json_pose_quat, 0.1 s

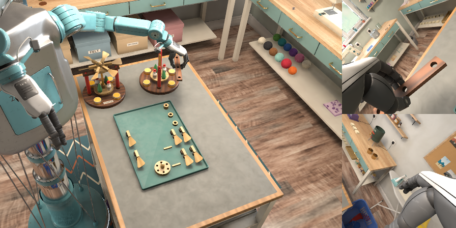R 440 -115 615, 0 0 -100, 100 -8 0, 96, tips 15 -12 123, 21 106 124, 4 106 125. L 206 692 205, 0 0 -100, -70 -71 0, 21, tips 15 -30 124, 23 -66 125, 6 -67 125. Base. Camera 966 -324 1208, -42 54 -73, 76 65 4
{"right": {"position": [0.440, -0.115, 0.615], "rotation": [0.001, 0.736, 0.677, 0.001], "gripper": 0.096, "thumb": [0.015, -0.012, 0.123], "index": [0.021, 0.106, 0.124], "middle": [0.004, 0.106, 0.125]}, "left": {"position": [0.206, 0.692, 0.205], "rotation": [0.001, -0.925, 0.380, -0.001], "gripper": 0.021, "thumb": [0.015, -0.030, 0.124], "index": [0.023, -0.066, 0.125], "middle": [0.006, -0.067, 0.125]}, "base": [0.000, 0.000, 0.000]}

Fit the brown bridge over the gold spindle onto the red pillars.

{"right": {"position": [0.440, -0.115, 0.614]}, "left": {"position": [0.156, 0.707, 0.223], "rotation": [0.001, -0.916, 0.401, -0.001], "gripper": 0.007, "thumb": [0.015, -0.041, 0.122], "index": [0.023, -0.060, 0.124], "middle": [0.006, -0.061, 0.123]}}
